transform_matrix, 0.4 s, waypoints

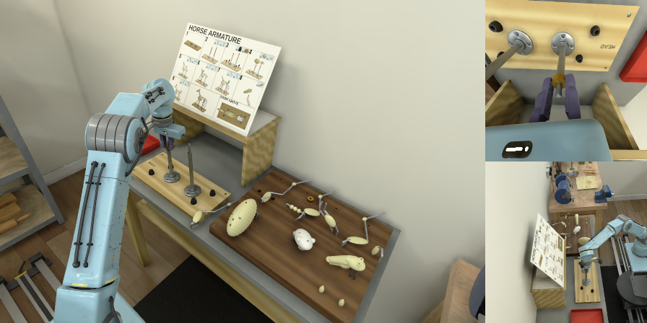R 556 358 135, 0 -1 -100, -26 97 -1, 19. Base. Camera 65 -343 714, 64 46 -61, 62 -78 6
matrix: -0.966 -0.258 0.000 0.556 -0.258 0.966 -0.005 0.358 0.001 -0.005 -1.000 0.135; gripper: 0.019
base: 0.000 0.000 0.000

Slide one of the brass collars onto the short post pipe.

matrix: -0.966 -0.258 0.000 0.556 -0.258 0.966 -0.006 0.358 0.002 -0.006 -1.000 0.129; gripper: 0.000
